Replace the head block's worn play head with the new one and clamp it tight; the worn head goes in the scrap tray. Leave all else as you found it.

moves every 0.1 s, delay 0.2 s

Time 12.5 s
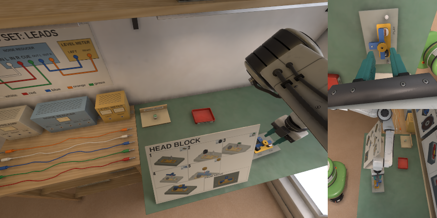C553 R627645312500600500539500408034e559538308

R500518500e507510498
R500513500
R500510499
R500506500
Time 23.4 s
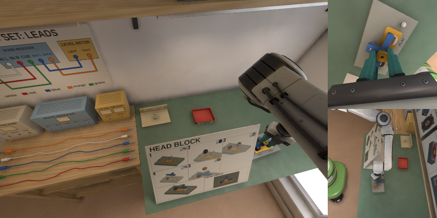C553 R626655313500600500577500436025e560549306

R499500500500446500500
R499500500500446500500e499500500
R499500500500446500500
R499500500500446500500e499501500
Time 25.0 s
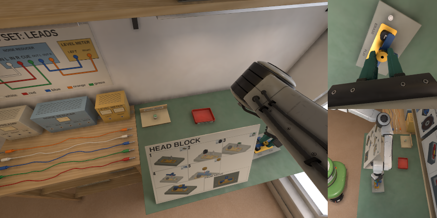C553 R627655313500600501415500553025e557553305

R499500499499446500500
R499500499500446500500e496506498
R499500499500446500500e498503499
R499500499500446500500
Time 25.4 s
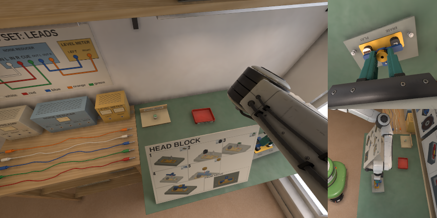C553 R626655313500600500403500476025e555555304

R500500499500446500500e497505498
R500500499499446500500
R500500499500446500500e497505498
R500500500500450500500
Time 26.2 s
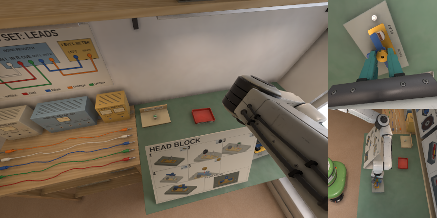C553 R626655313500600500505500400025e553560303

R500500500500500500510
R500500500500500500508
hold
hold
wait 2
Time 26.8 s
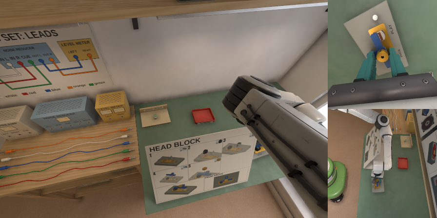C553 R626655313500600500505500400033e553560303

R500499499500512500500e502495502
R500499499500533500500
R500499500500548500500e502494502
R500500500500553500500e502494502
R500500500500554500500
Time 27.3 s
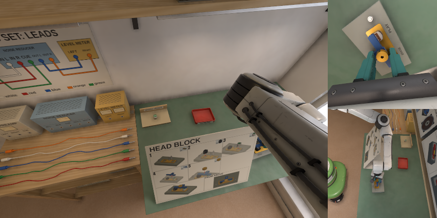C553 R626655313500600500483500401033e554558303

R500500500500554500500e503494502
R500499500500554500500
R500499500500554500500e503494502
R500500500500554500500
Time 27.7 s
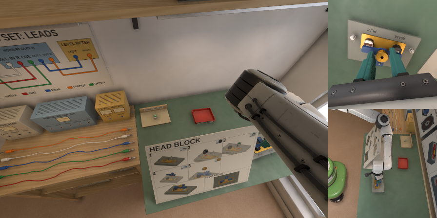C553 R626655313500600500418500442033e555556304

R500500500500554501500e505493502
R500500499500554501500
R500499500500554500500e502496501
R499499500499554500500
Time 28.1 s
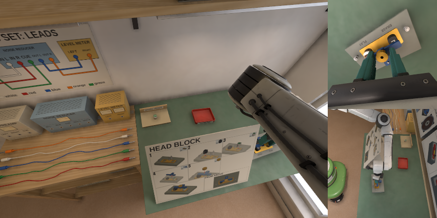C553 R626655313500600500402500518033e556554305

R500500500500554500500e502496501
R500500500500554500500
R500499500500554500500e502496501
R500500500500554500500
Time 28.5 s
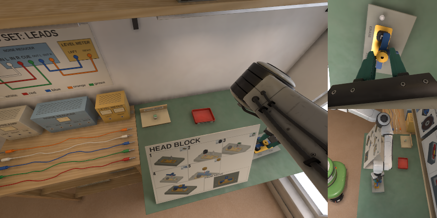C553 R626655313500600500444500583033e557552305

R500500500500554500500e503496501
R500500499500554500500
R500499500500554500500e503496501
R500499500500554500500
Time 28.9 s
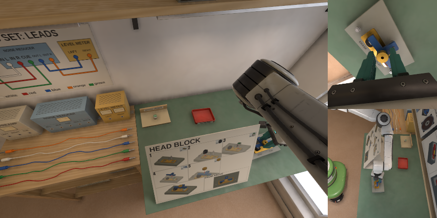C553 R626656313500600500520500598033e558551305

R500499500500554500500e502497501
R500500499500554500500
R501500500500554500500e502498500
R500500500500553500500
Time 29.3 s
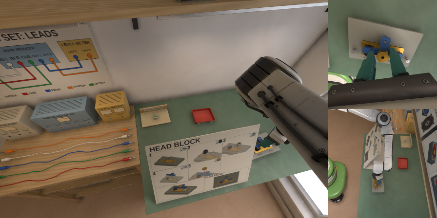C553 R626655313500600500584500554033e559550306

R500500500500553500500e502496501
R499500499500554500500
R500499500500554500500e502496501
R500499501500554500500
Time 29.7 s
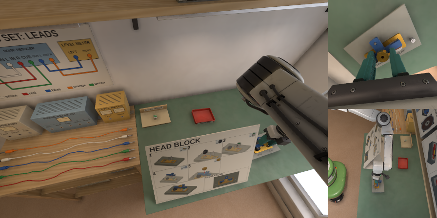C553 R626656313500600500598500479033e559549306

R500500501500554500500
R500500499499542500500e500499500
R500499500500521500500
R500499500500506500500
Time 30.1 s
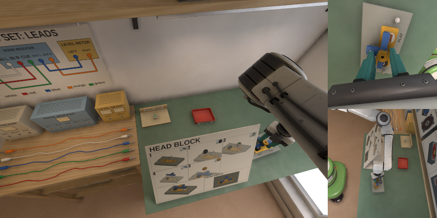C553 R626655313500600500553500415033e559549306

hold
hold
R501500500500500500486
hold
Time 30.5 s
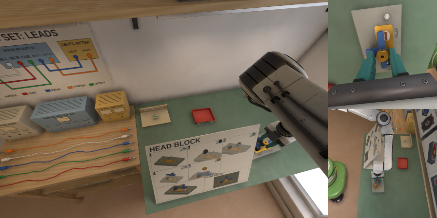C553 R626655313500600500536500407033e560548306

hold
hold
hold
hold
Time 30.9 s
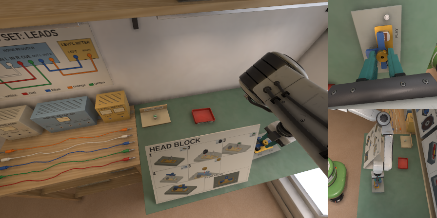C553 R626655313500600500536500407025e560548306

R500499500500488500492
R500499500500467500500
R500499500500451500500e499500500
R499499500500446500500
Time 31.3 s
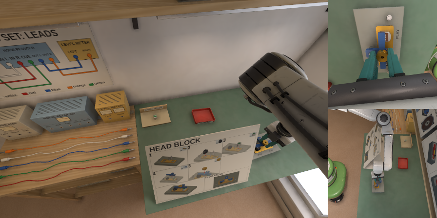C553 R626655313500600500548500412025e560548306

R499499500500446500500e499500500
R499499500500446500500
R500499500500446500500e499501500
R499499500500446500500
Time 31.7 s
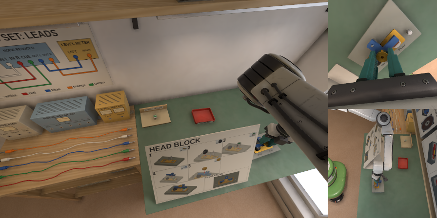C553 R626655313500600500596500471025e559549306

R499499500500446500500e499501500
R499499500500446500500
R499499500500446500500e499501500
R499499500500446500500
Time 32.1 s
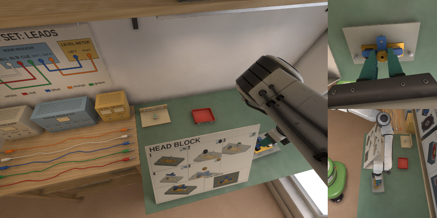C553 R626655313500600500588500548025e559550306

R499499500500446501500e500500500
R499499500500446501500
R499499500500447501500
R499499500500446500500e497503499
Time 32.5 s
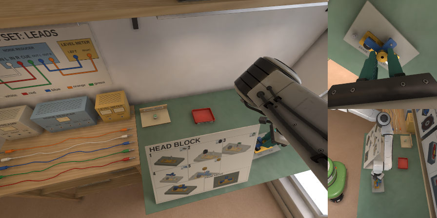C553 R627655313500600500527500596025e558550306

R499499500500446500500e499500500
R499499500500446500500
R499499500500446500500e497504499
R499499499500446500500e499501500
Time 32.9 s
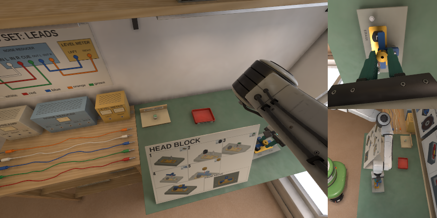C553 R627655313500600500459500591025e557552305

R499499499499446500500
R499499499499446500500e498504499
R499499499500446500500
R499499499500446500500e498504499
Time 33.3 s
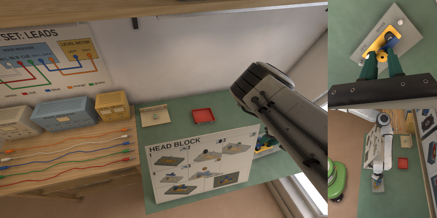C553 R626655313500600500406500535025e556553305

R499499499499446500500
R499499499499446500500e498504499
R499499499500446500500
R500499499500446500500
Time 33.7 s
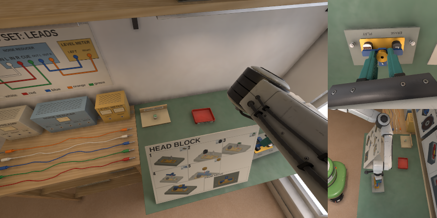C553 R626655313500600500409500458025e555555304

R500499499500446500500e497506498
R499499500500446500500
R499499500500458500500e498503499
R499499500500479500500
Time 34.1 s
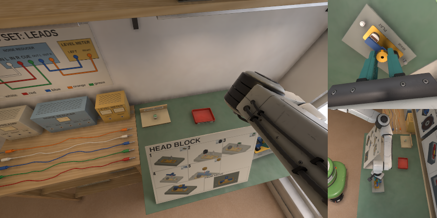C553 R626655313500600500476500403025e554558304

hold
hold
R500500500500500500510
R500500500500500500508
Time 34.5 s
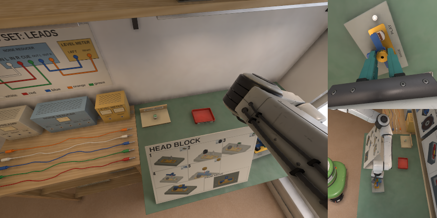C553 R626655313500600500505500400025e553559303

hold
R499500500500501500500
hold
R500499499
R501499499500504500500
R501499500500522500500
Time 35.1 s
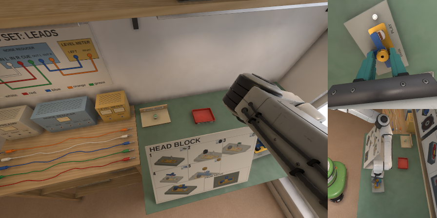C553 R626655313500600500504500400033e553559303

R500500500500542500500e504494502
R500500500500552500500
R500499500500554500500e504492503
R500500499500554500500
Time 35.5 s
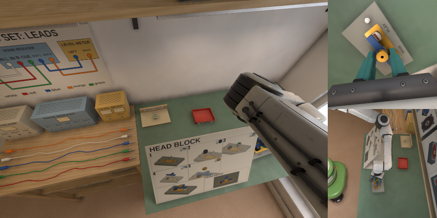C553 R626655313500600500483500402033e554558304

R500500500500554500500
R500499500500554500500e504494502
R500499500500553500500
R500499500500553500500e504494502
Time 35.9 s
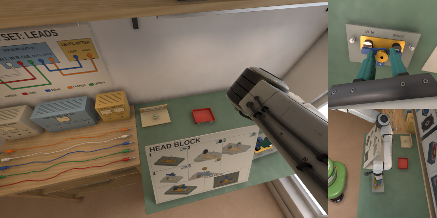C553 R626655313500600500412500452033e555555304

R500500500500554500500
R500500500500554500500e503496501
R500500499500554500500
R500499500500554500500e503496501
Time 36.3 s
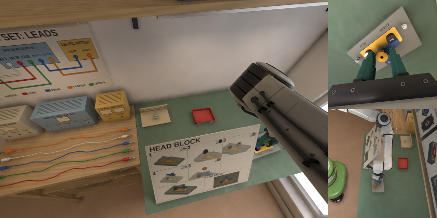C553 R626655313500600500402500518033e556553305

R500500500500554500500
R500500500500554500500e503496501
R500500499500554500500
R500499500500554500500e503496501
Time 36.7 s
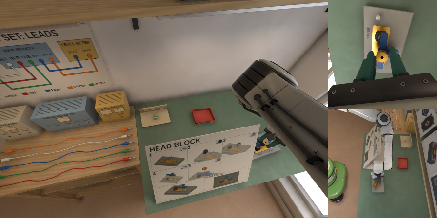C553 R626655313500600500444500583033e557552305

R500500500500554500500
R500499500501554500500e502497501
R500499500500554500500
R500499500500554500500e502497501
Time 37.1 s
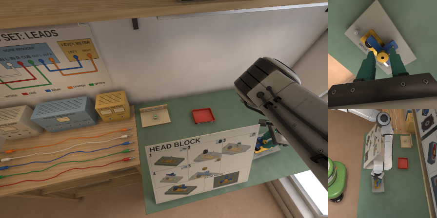C553 R626655313500600500530500595033e558551306

R500500500500553500500
R500500500500554500500e503496501
R500500500500554500500
R500500500500554500500e501498500
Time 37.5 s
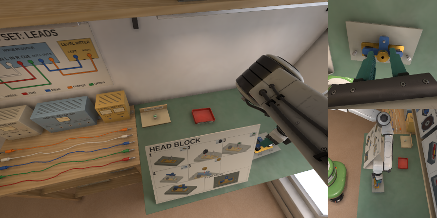C553 R626655313500600500589500546033e559549306

R500499499500554500500
R500499500500554500500e500499500
R500500500500554500500e502497501
R500500500500554500500
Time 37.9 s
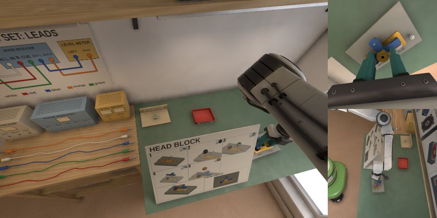C553 R626655313500600500595500468033e559549306

R500499500500550500500e499499500
R500499500500531500500
R500500500500512500500
hold
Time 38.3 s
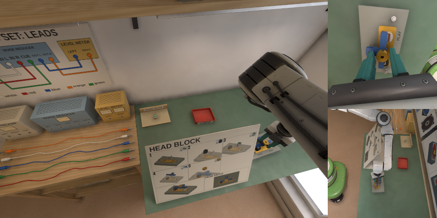C553 R626655313500600500545500411033e560548306

hold
R500499500500499500486
hold
hold
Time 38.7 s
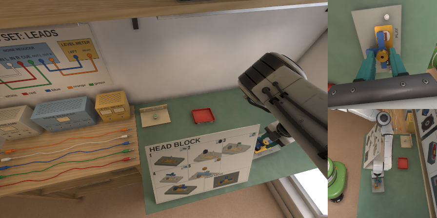C553 R626655313500600500536500407033e560548306

R500500500
hold
hold
R500500500500497500500
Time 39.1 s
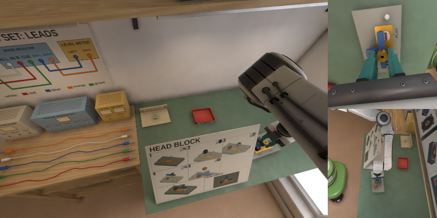C553 R626655313500600500536500407025e560548306

R500500500500478500493e500500500
R500500500500458500504e500499500
R500500500500448500500
R500500500500446500500e499501500
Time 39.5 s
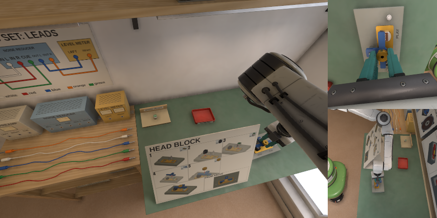C553 R626655313500600500548500412024e560548306

R500500500500446500500
R500500500500446500500e500500500
R500500500500446500500
R499500500500446500500e499501500
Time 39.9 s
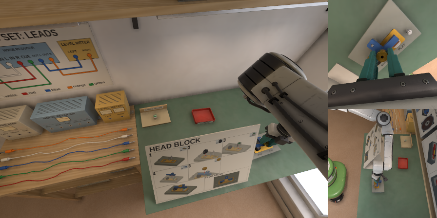C553 R626655313500600500596500471024e559549306

R499500500500446500500
R499500500500446500500e500501500
R499500500500446500500
R499500500500446501500
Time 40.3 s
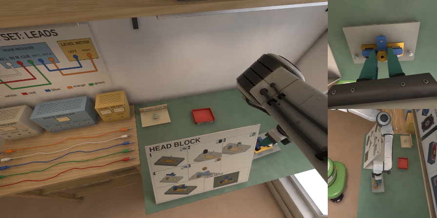C553 R627655312500600500588500548024e559549306

R499500500500446501500e498503499
R499500500500446500500
R499500500500446500500e499501500
R499500500500446501500
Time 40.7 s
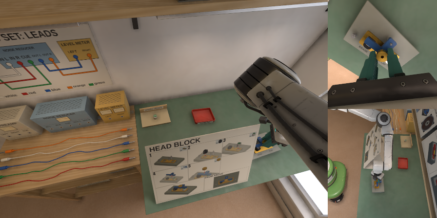C553 R627655313500600500527500596024e558551306

R499500500500446501500e499503499
R499500499500446500500e498502499
R499500499500446500500
R499500499499446500500e497504499
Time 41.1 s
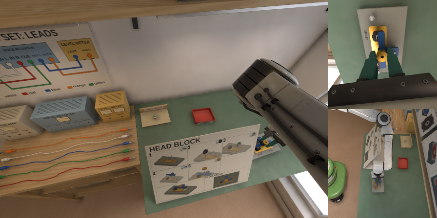C553 R627655313500600500459500591024e557552305

R499500499499446500500
R499500499500446500500e498504499
R499500499500446500500e499501500
R499500499499446500500
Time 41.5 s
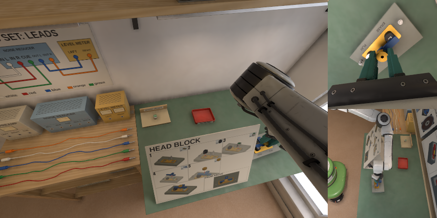C553 R627655313500600500406500535024e556553305

R499500499499446500500
R499500499500446500500e497506498
R500500499500446500500e499503499
R500500499500446500500
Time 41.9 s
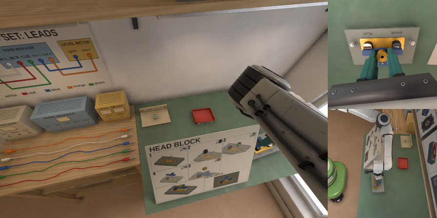C553 R626655313500600500414500449024e555555304

R500500499500446500500e497506498
R500500499500449500500
R500500499500468500500
R500500500500488500500
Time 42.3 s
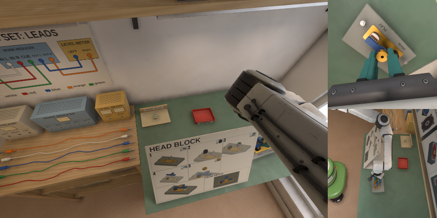C553 R626655313500600500467500406024e554557304

hold
hold
R500500500500500500510
R500500500500500500509
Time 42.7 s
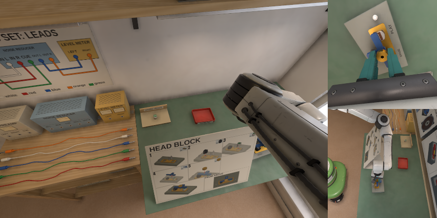C553 R626655313500600500505500400024e553558303

hold
hold
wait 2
R500500499500504500500e501497501
R500500499500522500500e502494502
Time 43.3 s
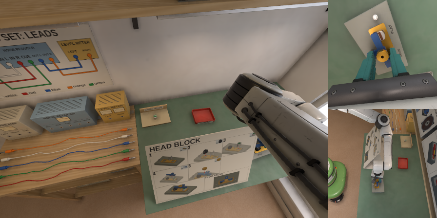C553 R626655313500600500505500400033e553559303

R500499500500542500500
R500499500500552500500e503494502
R500500500500554500500
R500500500500554500500e503494502
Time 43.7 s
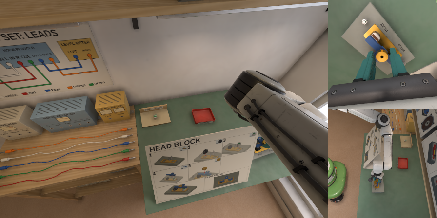C553 R626655313500600500465500406033e554557304

R500500500500554500500
R500499500500554500500e504494502
R500499499499554500500
R500500500500554500500e502496501
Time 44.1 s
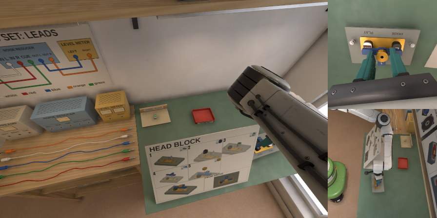C553 R626655313500600501413500451033e555555305

R500500500500554500500
R500499500500554500500e505494502
R500499500500554500500
R500500500500554500500
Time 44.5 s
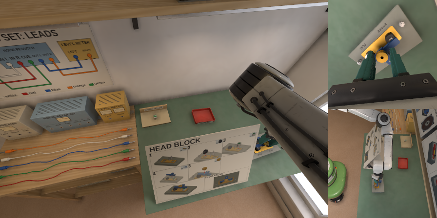C553 R626655312500600500407500537033e556553305

R500500499500554500500e503497501
R500500500500554500500
R500499500500554500500e503496501
R500500500500554500500
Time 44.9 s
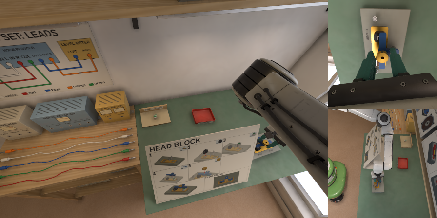C553 R626655313500600500462500592033e557551305

R500500500501554500500e503496501
R500500500500554500500
R500499500500554500500e502496501
R500499500500554500500
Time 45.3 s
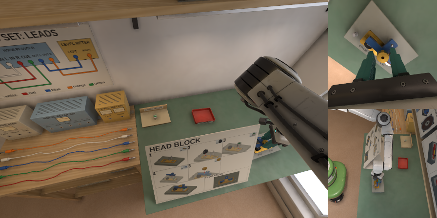C553 R626655313500600500539500592033e558550306

R500499500500554500500e501498500
R500500500500554500500
R500500500500554500500e503496501
R500500499500554500500
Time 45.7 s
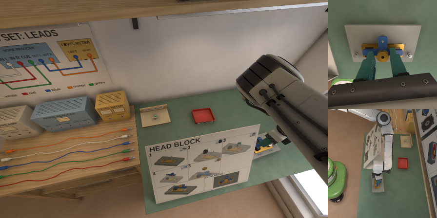C553 R626655313500600500593500536033e559549306

R500499500500554500500
R500499500500554500500e500498500
R500500500500554500500
R500500500500554500500e500498500
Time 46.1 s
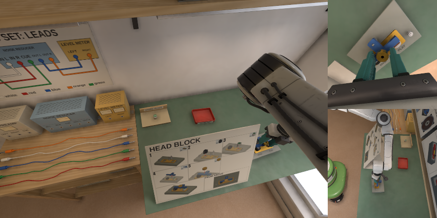C553 R626655313500600500591500459033e559549306

R500500500500550500500
R500499500500532500500e502497501
hold
hold
